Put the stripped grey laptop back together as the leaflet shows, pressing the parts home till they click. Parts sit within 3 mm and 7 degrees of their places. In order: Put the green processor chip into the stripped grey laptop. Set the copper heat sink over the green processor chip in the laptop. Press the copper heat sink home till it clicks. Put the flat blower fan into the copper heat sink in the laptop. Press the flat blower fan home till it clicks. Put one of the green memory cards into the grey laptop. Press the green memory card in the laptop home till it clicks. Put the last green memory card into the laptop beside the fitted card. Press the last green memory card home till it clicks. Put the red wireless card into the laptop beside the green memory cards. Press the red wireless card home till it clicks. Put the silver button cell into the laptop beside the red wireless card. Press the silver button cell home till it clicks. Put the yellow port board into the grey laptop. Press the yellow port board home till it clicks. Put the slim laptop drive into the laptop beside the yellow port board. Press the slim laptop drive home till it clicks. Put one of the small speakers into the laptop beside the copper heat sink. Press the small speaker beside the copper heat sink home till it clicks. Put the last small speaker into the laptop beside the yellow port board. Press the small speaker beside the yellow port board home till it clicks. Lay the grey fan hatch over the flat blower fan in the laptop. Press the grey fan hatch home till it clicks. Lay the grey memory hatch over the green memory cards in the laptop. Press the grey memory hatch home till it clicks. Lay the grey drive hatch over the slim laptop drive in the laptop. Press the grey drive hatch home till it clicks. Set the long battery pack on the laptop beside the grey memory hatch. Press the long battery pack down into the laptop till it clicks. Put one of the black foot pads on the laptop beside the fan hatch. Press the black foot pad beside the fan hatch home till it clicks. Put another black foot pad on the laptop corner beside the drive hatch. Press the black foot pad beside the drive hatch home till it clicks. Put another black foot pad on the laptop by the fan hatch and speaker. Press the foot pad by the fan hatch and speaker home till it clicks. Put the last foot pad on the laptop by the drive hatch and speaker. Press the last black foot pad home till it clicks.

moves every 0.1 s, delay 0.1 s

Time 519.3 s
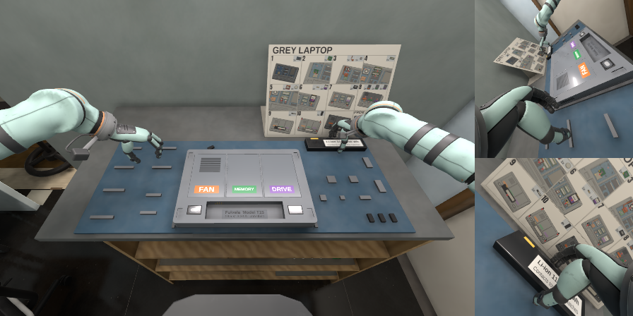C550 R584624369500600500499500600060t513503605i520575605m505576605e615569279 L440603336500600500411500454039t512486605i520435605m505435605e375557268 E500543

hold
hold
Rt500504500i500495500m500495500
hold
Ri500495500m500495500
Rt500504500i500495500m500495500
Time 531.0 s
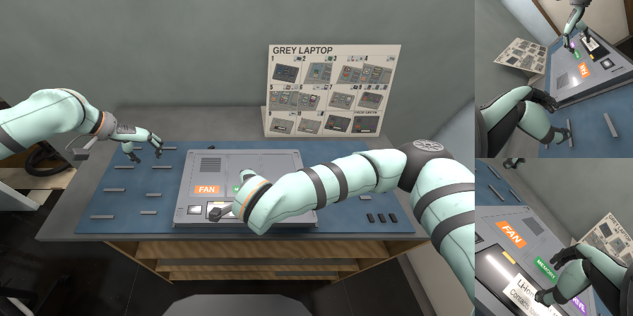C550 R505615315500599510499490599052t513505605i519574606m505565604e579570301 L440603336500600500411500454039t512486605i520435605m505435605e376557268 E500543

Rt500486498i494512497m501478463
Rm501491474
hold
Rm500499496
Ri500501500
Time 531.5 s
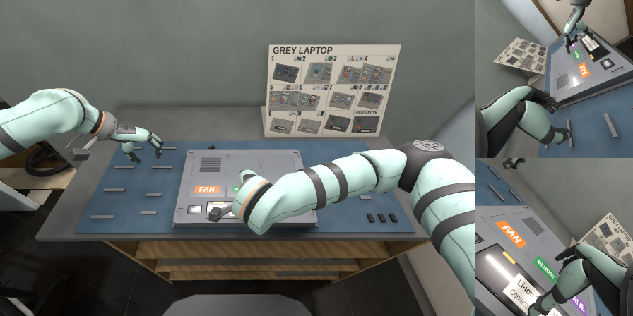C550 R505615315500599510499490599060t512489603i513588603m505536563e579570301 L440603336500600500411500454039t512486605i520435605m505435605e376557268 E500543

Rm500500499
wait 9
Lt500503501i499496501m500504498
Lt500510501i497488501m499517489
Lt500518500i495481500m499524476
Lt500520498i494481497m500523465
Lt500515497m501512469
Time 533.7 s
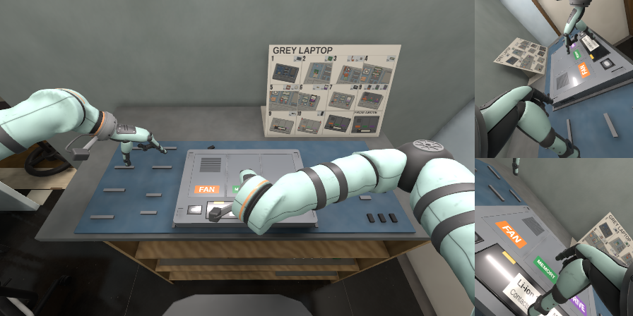C550 R505615315500599510499490599061t512489603i513589604m505536562e579570301 L440603336500600500411500454059t512510603i513415605m505464562e376557268 E500543

R504493499t500513496i500483491 L506498503t501486495i500511491
R512490499t500512494i500485488 L512497508500499500500t500485489i500511489
R522487499i501490489 L519496514501498500500t500488487i500510487
R534486499499500500500t501502493i501491495 L528497521501497500500t500489491i500509493
R544487499498500500500i500497498 L534498527500497500500t500498499i500501500
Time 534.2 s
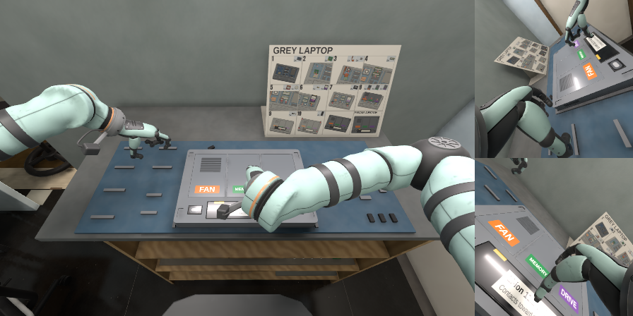C550 R511611315500599510499490599031t516509603i513570593m505536562e585567301 L445603340501600500412500453035t513493595i513429595m505464562e379558273 E500543

R549489500498500500500i500496499 L537499529500497501500t499497500i500502500m500500498
R551491500498500500500t499498488 L538502530501497501500t500498499i501502499m499500500
R550492499498500500500t500506492 L537508529501497500500i500502498m500500501
R549493499498500500500t500503499e546487456 L535513528501496500500i500502499m500500501
R549493499498500500500t500502500i501496499m500500499e541509447 L531521525501497500500
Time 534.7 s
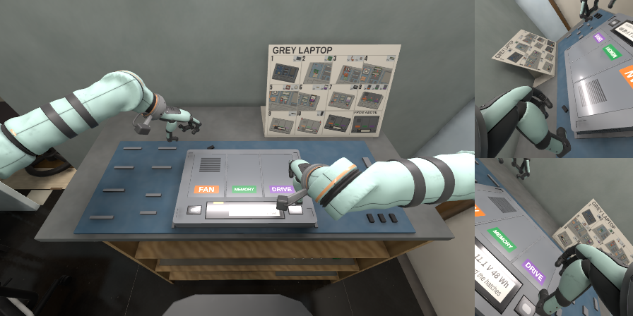C550 R536606315499600506499494600029t513508593i513564591m505536562e612558284 L464605356500600499415499448026t513487591i513434592m505464562e396563290 E500543

R550494500498500499500t500502498i500499500m500501500e536508444 L526530521501498500500t500498500i501504499m500500499
R551496500m500500501e529483448 L519533515501498500500i500502500m500499500
R550496499499501499500m500500501 L510530508t500499500i500502500m500500499
R548496499498501500500t500502499 L503524503t500497499i500503499m500500499
R547496500498500500500t500502500i501498500m500500499 L500515500t500501500i500501500m500501500
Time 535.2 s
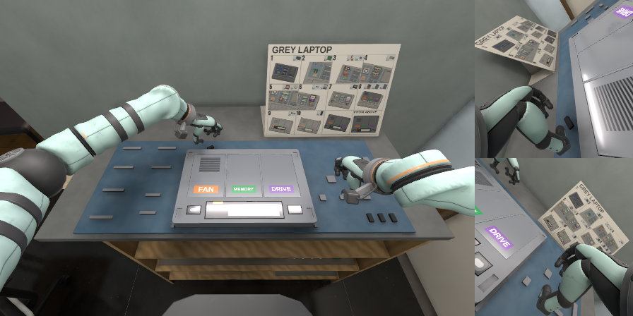C550 R564604315500600503499497600024t513513591i514562591m505537563e630551255 L476620367500600499417499445023t513485591i513437592m505463562e412571298 E500543

R542497500i500501500 L499508499t500498499i500503499
R533498499499500500500i500499500 L499504499t501500500i500498500m500500501
R523498499t500502500i499501500 L499502499
R513498499 Li500498501
R505499499t500501500
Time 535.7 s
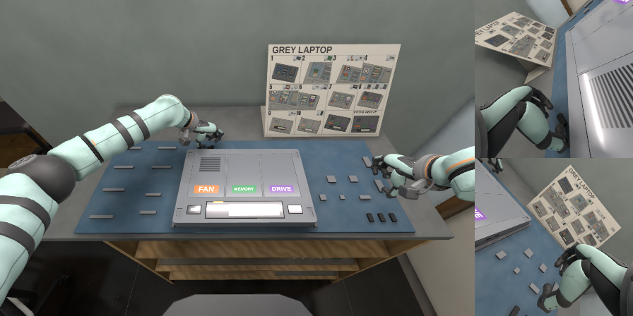C550 R585603315500600501498499600022t513515591i514562591m505537562e632531239 L477626367500600500417500445020t514484590i514438591m505464562e414575297 E500543

hold
R499498499
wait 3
L499498499
R498498498 L498498499
hold
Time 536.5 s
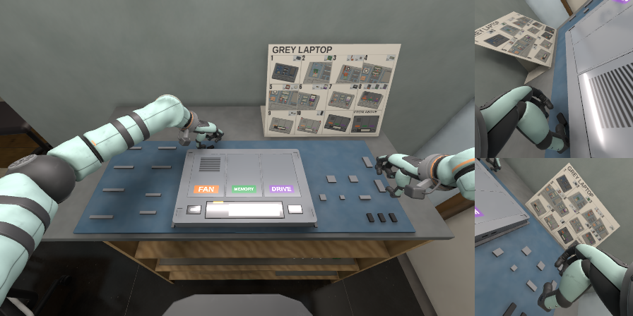C550 R587603315500600500499500600021t513516591i514562591m505537562e631530238 L477626367500600500417500445021t514484590i514437592m505464562e414574297 E500543

R498498499
hold
hold
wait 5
L500501499499500502500
L500504499498499504500
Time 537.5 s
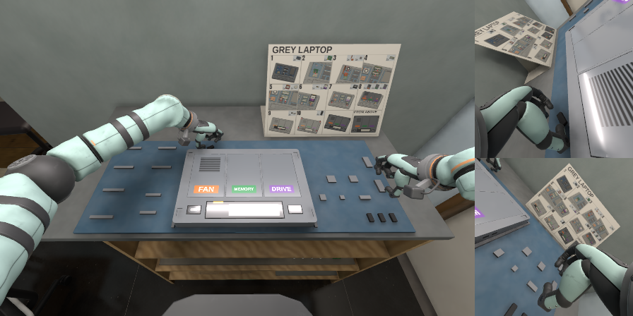C550 R586603315500600500499500600021t513516591i514562591m505537562e631530239 L476626367500600500417500445021t514484590i514437592m505464562e414574297 E500543

L499505499
L499505498499500501500
L499504498
L499502499
hold
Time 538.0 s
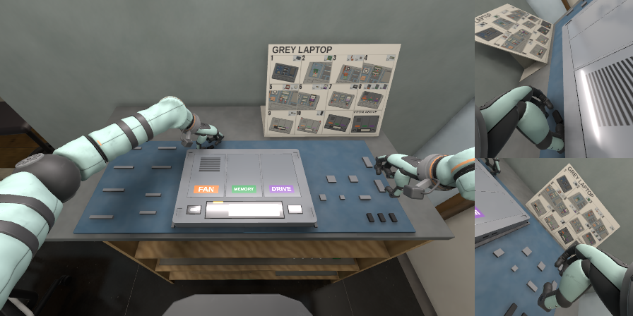C550 R586603315500600500499500600021t513516591i514562591m505537562e631530239 L476629367496600497417495444021t514484590i514437592m505464562e416575298 E500543

L500499499
hold
hold
Lt500497500i500503500
Lt500495500i500505500
Li500505500
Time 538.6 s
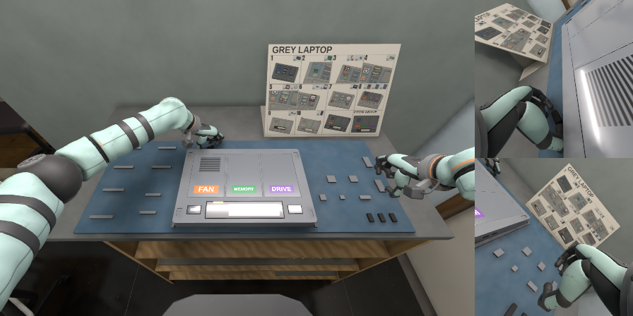C550 R586603315500600500499500600021t513516591i514562591m505537562e631530239 L476629367496600497417495444020t514483590i514438592m505464562e416575298 E500543

Li501505500
Lt500498500i501505500
Li501505500
Lt500498500i500503500
Lt500500499i500502499
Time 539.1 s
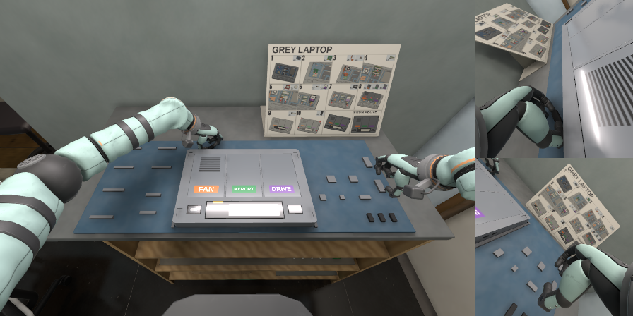C550 R586603315500600500499500600021t513516591i514562591m505537562e631530239 L476629367496600497417495444012t514479590i515445592m505464562e416575298 E500543

Lt500498499i500503498m500500497
hold
Lt501496499i501504498
L499496499t500497499m500500497
L499492498i501505498
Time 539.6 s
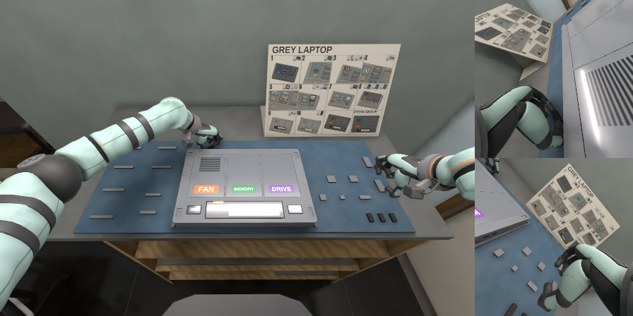C550 R586603315500600500499500600021t513516591i514562591m505537562e631530239 L476629367496600497417495444011t514478590i515445592m505463560e416575298 E500543

L498484497500497499500m500500497
L495478495500493498500
L492476492500486497500m500500497
L489478489499480496500
L486482486499476494500
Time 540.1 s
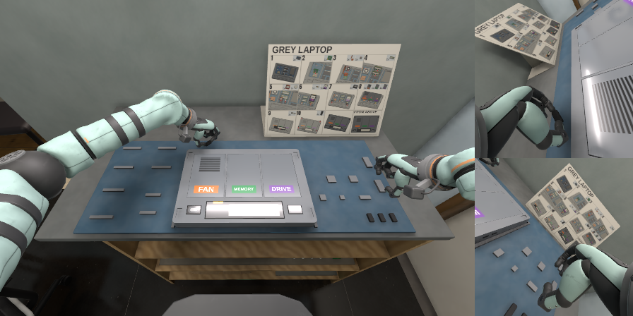C550 R586603315500600500499500600021t513516591i514562591m505537562e631530238 L475621365499600497424497435011t515478591i515446592m505463556e410571297 E500543

L485486484499473493500
L485490484500472494500
L485492485500472494500
L486495485501473494500
L488499486502475495500
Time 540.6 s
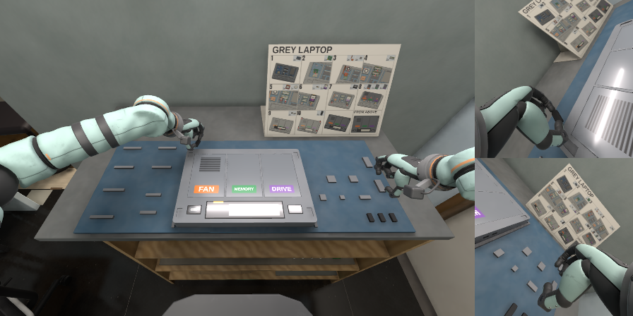C550 R586603315500600500499500600021t513516591i514562591m505537562e632530239 L467614358511599499466503406011t515478591i515446592m505463554e396567290 E500543

L490503488501479495500
L492506491501484496500
L494507494501490498500
L497508496500495499500
L499506498500498500500
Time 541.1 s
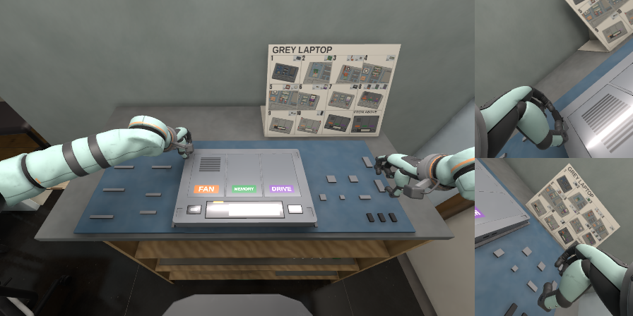C550 R586603315500600500499500600021t513516591i514562591m505537562e632530239 L463617353518598507501507400011t515478591i515446592m505463554e392572285 E500543

L499503499
L499501499
hold
hold
L500498499
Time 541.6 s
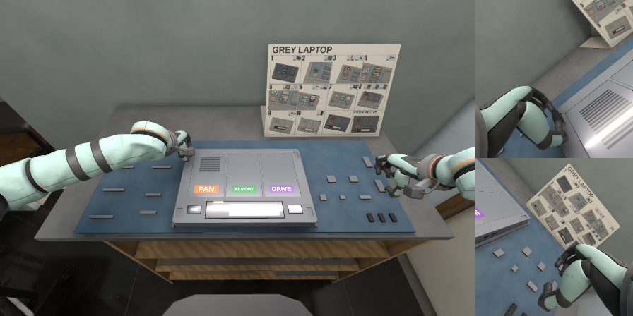C550 R586603315500600500499500600021t513516591i514562591m505537562e632530239 L462619352518598508502507400011t515478591i515446592m505463554e392573284 E500543

hold
L499498500498502498500
L498499500496504495500
L499501499
L499502499
L500502499500501500500
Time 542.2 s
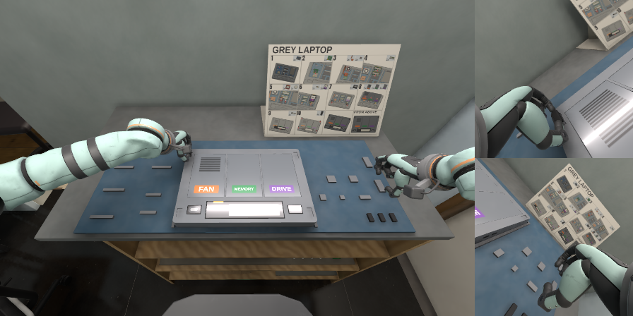C550 R586603315500600500499500600021t513516591i514562591m505537562e632530239 L462620352522598503499504400011t515478591i515446592m505463554e391573284 E500543

L500502499
L499501498
L498499498
L498498498
L498499498498500501500
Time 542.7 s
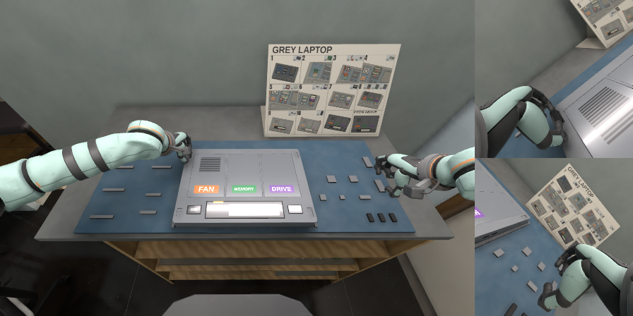C550 R586603315500600500499500600021t513516591i514562591m505537562e632530239 L462621352522598503498504400011t515478591i515446592m505463554e391573283 E500543

L499500498495501507500
L501500499492501512500
L502499500492500511500
L502498500495500508500
L501498500498500504500
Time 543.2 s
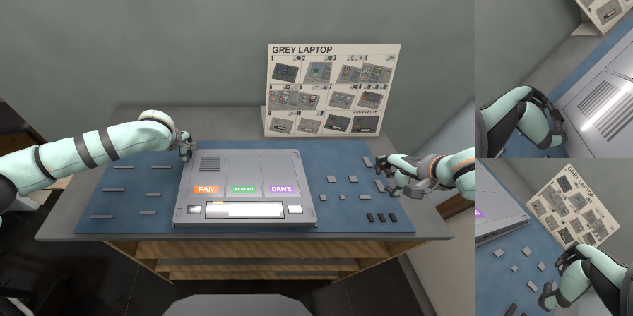C550 R586603315500600500499500600021t513516591i514562591m505537562e631530239 L462621352507599492498492400011t514477591i515445592m505463554e396570288 E500543

L500498499
hold
hold
L500499499i500504499m500499500
Lt500499500i500501500m500499500
Lt500501500i500499500m500501500
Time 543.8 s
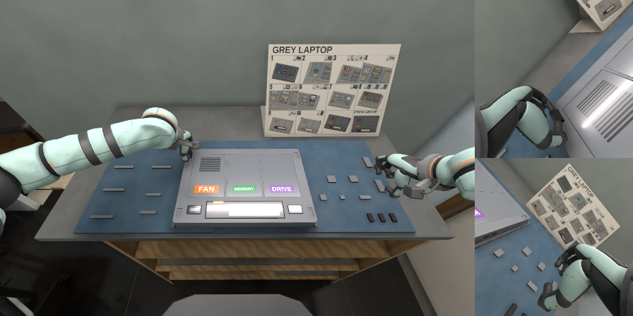C550 R586603315500600500499500600021t513516591i514562591m505537562e632530239 L462621352505599491498491400011t514477591i515445592m505463554e397569290 E500543

Lt500502500m500501500
L499499499t500503500i500498500
Lt500503500i500497500
L499497499502500501500t500503500i500496500
L500495498504500502500i500496500m500500504
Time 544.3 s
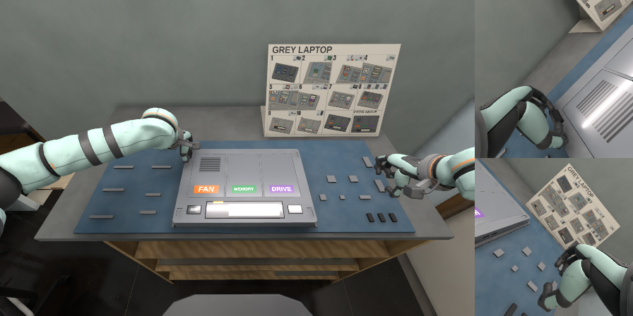C550 R586603315500600500499500600021t513516591i514562591m505537562e631530239 L462621352505599491498491400014t514480591i514443592m505464554e397569290 E500543

L500493498506501503500i499498500m500500505
L500493498506500504500m500500505
L500495498504500502500m500500504
Lm500500503
hold
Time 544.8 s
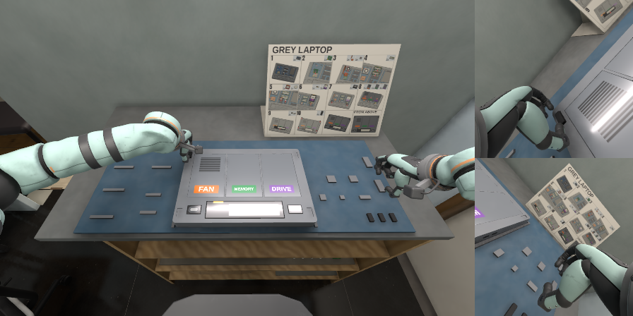C550 R586603315500600500499500600021t513516591i514562591m505537562e631530239 L462619352500600500498500400018t514482591i514440592m505464560e397569290 E500543

hold
L500499509503500501500
L500500517505500501500
L500501512504500500500
L500502503
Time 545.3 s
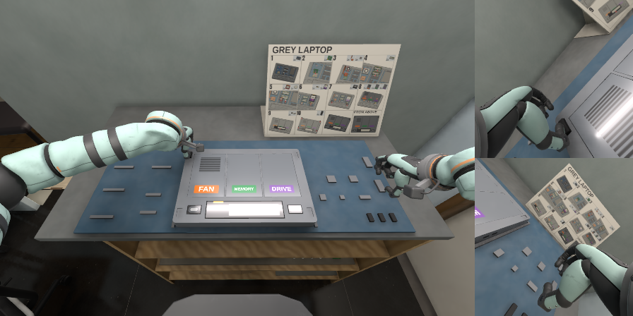C550 R586603315500600500499500600021t513516591i514562591m505537562e631530239 L462619357499600504498504400018t514482591i514440592m505464562e399570291 E500543

L499505499
L499508498
L499510498
R500499500499500500500 L499512500
Lt501502503
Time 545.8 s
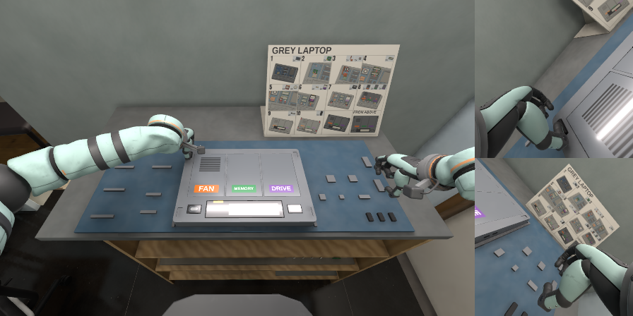C550 R586603316500600500499500600021t513516591i514562591m505537562e631531240 L462621358500600505497505400016t513480588i514440592m505464562e399572292 E500543

L498509501
R498499502 L498503501t502503505
L498496501t502504505
L498487500t502504505
L499481499
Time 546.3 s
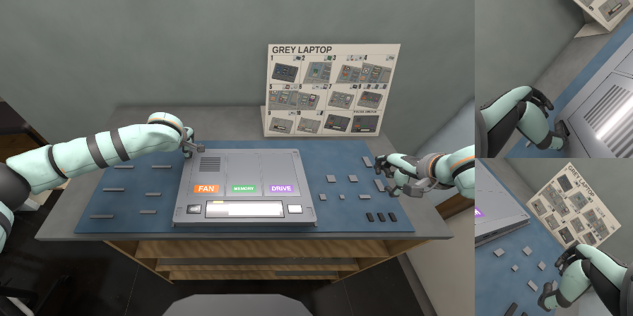C550 R587603316500600499499501600021t513516591i514562591m505537562e632531239 L462620357500600504497504400018t514482591i514440592m505464562e399571291 E500543

L499484497t500500499
Lt499498498
hold
L500499500
Lt500502499i500497499
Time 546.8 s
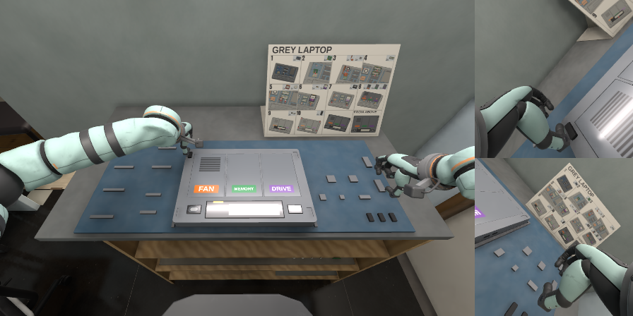C550 R587603315500600500499500600021t513516591i514562591m505537562e631530239 L462615357500600505497505400018t514482591i514440592m505464562e398569291 E500543

R501502497 L498496499t498508500i499492500
R503505494 L495492496t499509501i499491500e496492499
R507511490 L490488492
R510518487 L484486489499500500500
R512527483 L477484485498500500500
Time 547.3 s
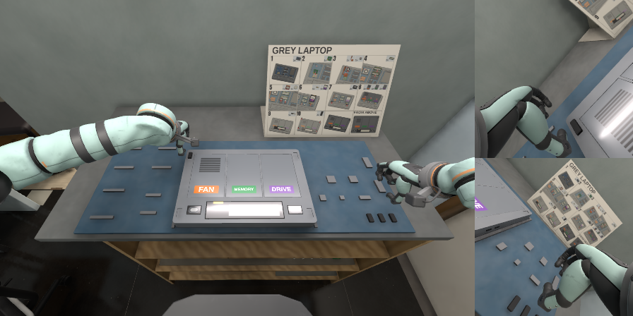C550 R589608313499600500499500600021t513516591i514562591m505537562e631530238 L459612355500600505497505400031t513491592i513431592m505464562e396566290 E500543

R513532482 L472482482498500500500
R512529484500501500500 L470483481498500500500
R509524488 L471485481497500500500
R505516492 L475490484
R503509495 L480494488498500500500
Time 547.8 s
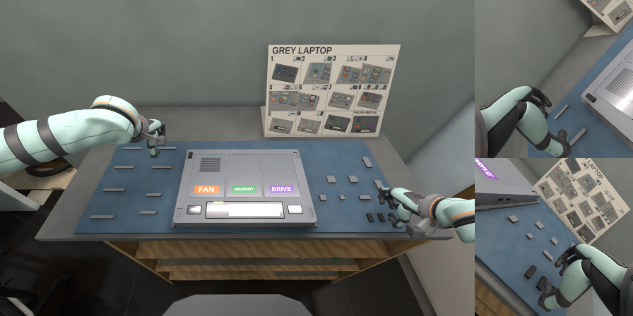C550 R595623305499600500499500600021t513516591i514562591m505537562e632532237 L444604346500600502497502400032t513491592i513430592m505464562e383558280 E500543

R501505498 L487496492
R500503499 L493498495
L497499497
hold
hold
hold
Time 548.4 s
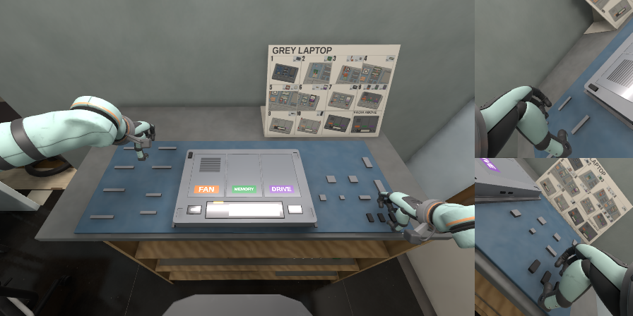C550 R596626305499600500499500600021t513516591i514562591m505537562e633535237 L440603343500600500497500400032t513491592i513430592m505464562e379555275 E500543

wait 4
R500501499
R500504498501500499500
R500506498
R500506499
R500504499
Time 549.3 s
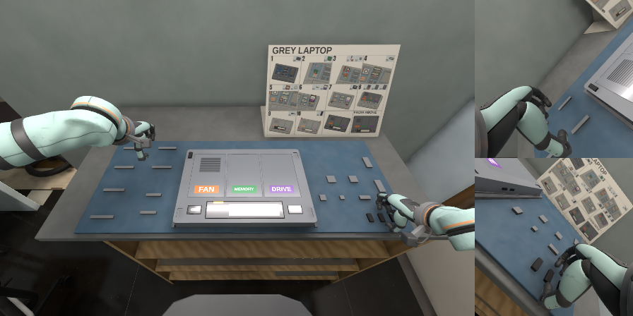C550 R596628304500600500499500600021t513516591i514562591m505537562e633537237 L440603343500600500497500400032t513491592i513430592m505464562e379555275 E500543

R499502499
hold
R500499499
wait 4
Rt501505500i501495500
hold
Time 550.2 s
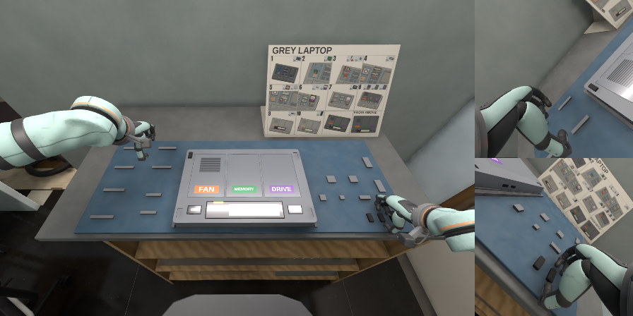C550 R596630305500600500499500600021t513516591i514562591m505537562e634539237 L440603343500600500497500400032t513491592i513430592m505464562e379555275 E500543

hold
Ri500496501
Rt500502500i500496501
Rt500502500i500495500
Rt500501500i500499500
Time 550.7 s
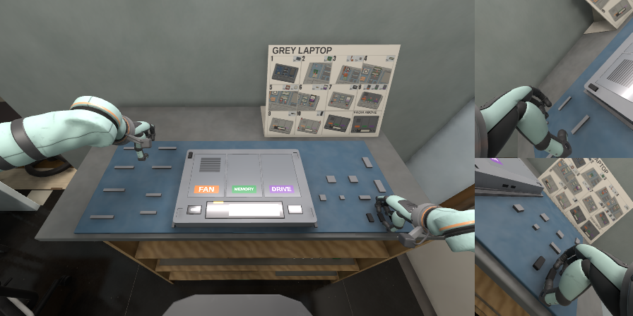C550 R596630305500600500499500600013t514521591i514556592m505537562e634539237 L440603343500600500497500400032t513491592i513430592m505464562e379555275 E500543

Rt500501499i501498498
Rt500502499i501496498m500500497
hold
R499497499t500503499i500496499
R499495499m500500497
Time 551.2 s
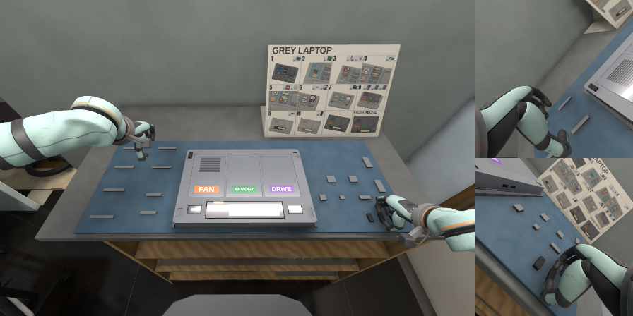C550 R596630305500600500499500600011t514522590i515554591m505537560e634539237 L440603343500600500497500400032t513491592i513430592m505464562e379555275 E500543

R497490501t500503499
R492484506501500499500i501495499m500500497
R483482515501500498500
R473483525502500497500
R467485531502500497500m500501498
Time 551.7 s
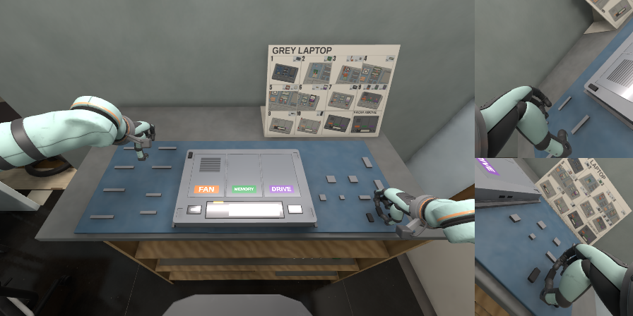C550 R592624308502600501499499600011t514522591i515554592m505537556e633539239 L440603343500600500497500400032t513491592i513430592m505464562e379555275 E500543

R464487534503500497500
R463489535503499496500e489540541
R462490535503499496500
R462491535503500496500
R463493535504500496500
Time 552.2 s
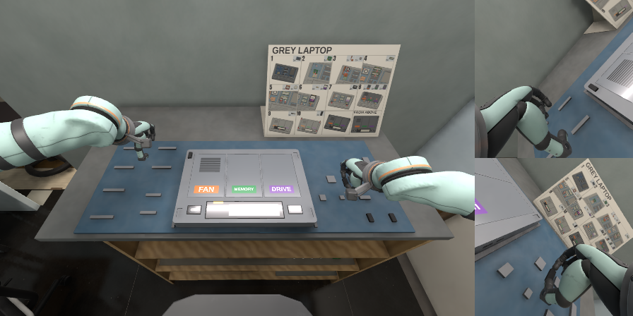C550 R572618327508600505498495600011t514522591i515554592m505538554e629560258 L440603343499600500497500400032t513491592i513430592m505464562e379555274 E500543

R463494535504499496500
R462496535503500496500
R466499532503500497500
R473501526503500498500
R482503518503500498500
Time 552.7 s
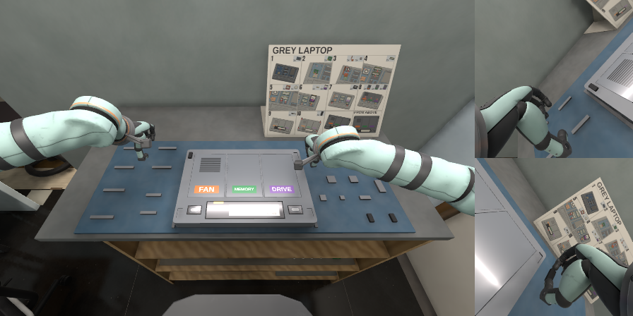C550 R552616347516598510497490599011t514522591i515554592m505538554e611573281 L440603343500600500497500400032t513491592i513430592m505464562e379554274 E500543

R490505509
R496505503
R500503500
R501501500
R501500499
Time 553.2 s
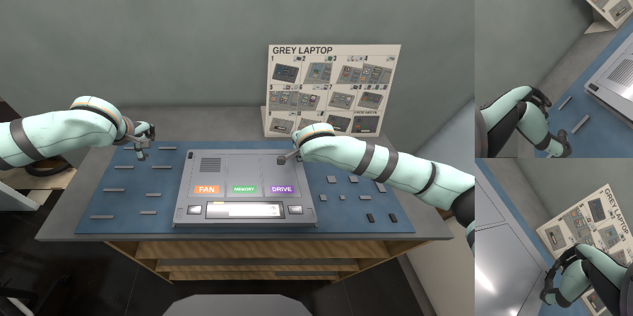C550 R546619353518598512497488599011t514522591i515554592m505538554e604577286 L440603343500600500497500400032t513491592i513430592m505464562e379554274 E500543

hold
hold
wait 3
R502498499
Rt501503498i500496498
hold
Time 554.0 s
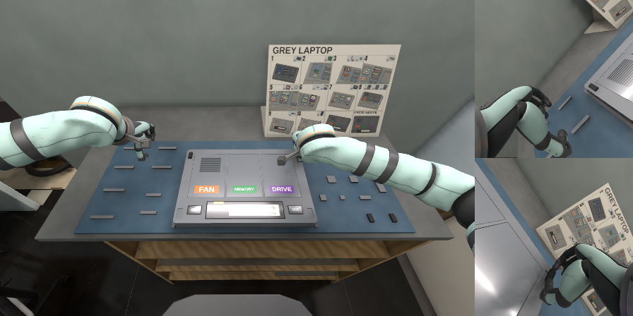C550 R547619353517598512497488599011t514522591i515554592m505538554e604577285 L440603343500600500497500400032t513491592i513430592m505464562e379554274 E500543

R500499499
hold
hold
R500500500497501500500
R500501500494502500500
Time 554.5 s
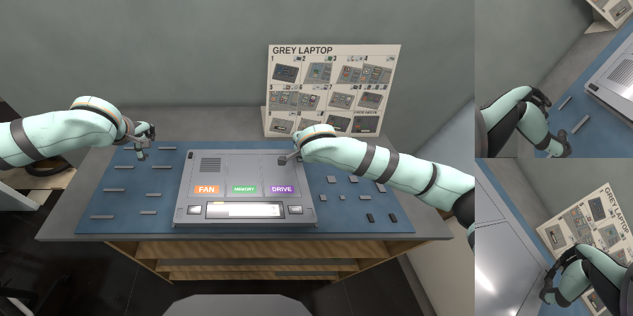C550 R547619353517598512497488599011t515522591i514554592m505538554e605577285 L440603343500600500497500400032t513491592i513430592m505464562e379554274 E500543

R500501499495501500500
R500501499
R500500498 L500498499
hold
R499499498
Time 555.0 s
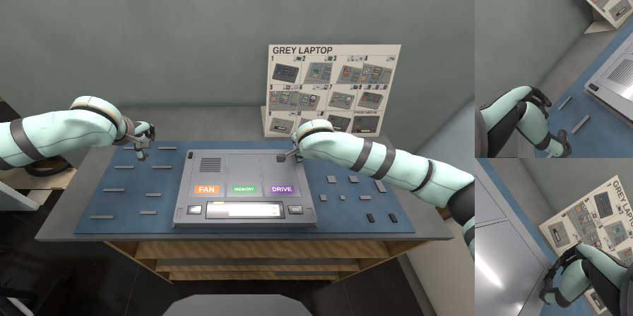C550 R547620353518598506499494600011t515522591i514554592m505538554e603577286 L440603343500600500497500400032t513491592i513430592m505464562e379554274 E500543

R498499498499500501500
R500499499495501507500
R502499500492501512500
R503500500492501512500
R503499500494500508500
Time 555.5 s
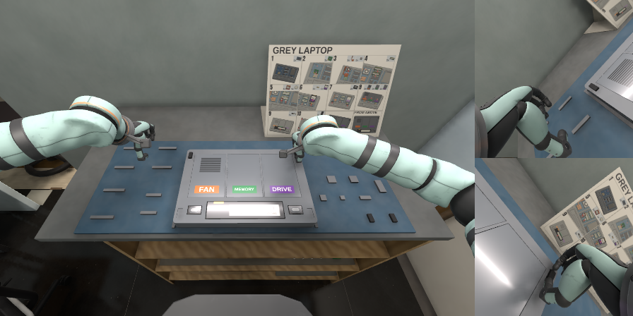C550 R546621353508600499500501600011t515523591i514555592m505538554e604576286 L440603343500600500497500400032t513491592i513430592m505464562e379554274 E500543

R502499500497500504500
hold
hold
R502500499t499501499i500498499
Rt499500500i500499500
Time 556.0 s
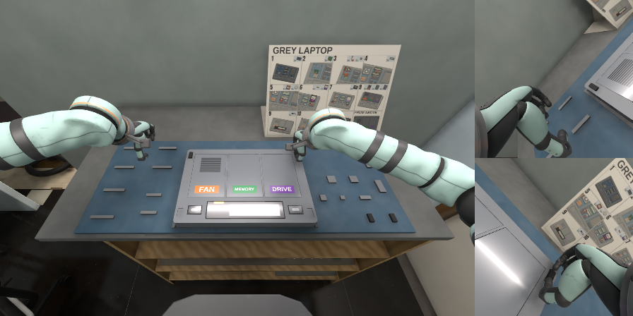C550 R546621353500600493500507600011t516522591i514554592m505538554e605576285 L440603343500600500497500400032t513491592i513430592m505464562e379554274 E500543

R501500499t500499500i500501500
R501500499t500498500i500502500
Rt500497500i500503500
Rt500496500i500504500
R500497498502500500500t499497500i499505500m500499503
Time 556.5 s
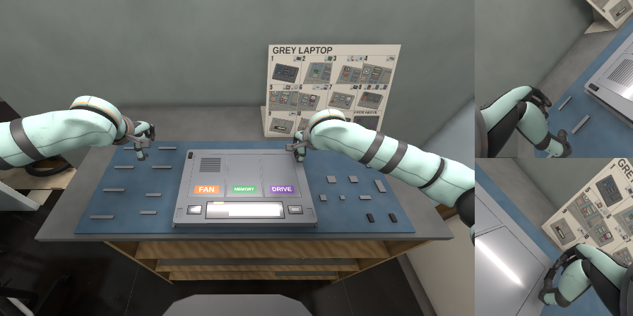C550 R547621353500600493500507600014t516521591i515556592m505538554e605576285 L440603343500600500497500400032t513491592i513430592m505464562e379554274 E500543

R500495498504500500500m500500505
R500493499504500500500t498500500m500499506
R500493498504500500500t499500500m500500505
R500495498503500500500
R500498499m500500502
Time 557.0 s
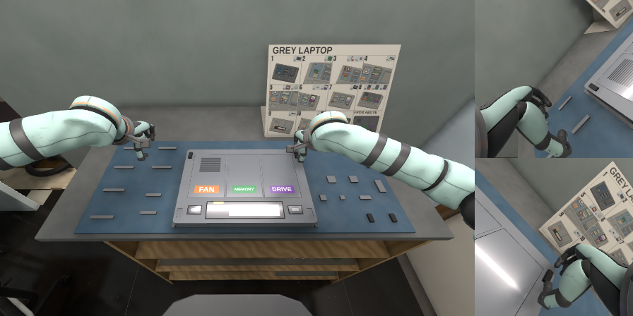C550 R547619353500600499500501600018t514518591i514561592m505537560e607576284 L440603343500600500497500400032t513491592i513430592m505464562e379554274 E500543

hold
hold
R501499509503500500500
R501500517506500501500
R501500512
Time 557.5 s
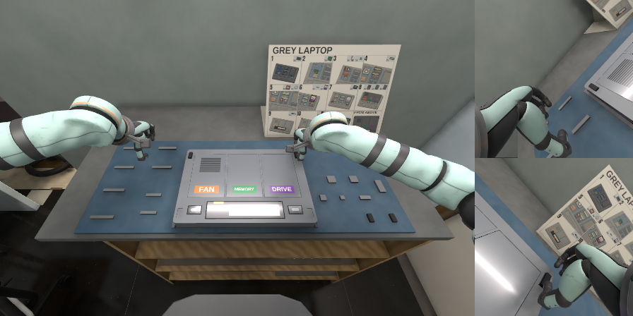C550 R547619356500600503500497600019t514518591i514561592m505537562e606576284 L440603343500600500497500400032t513491592i513430592m505464562e379554274 E500543

R500502503502500500500
R500505499e499501501
R500508498
R501511499
R501513500
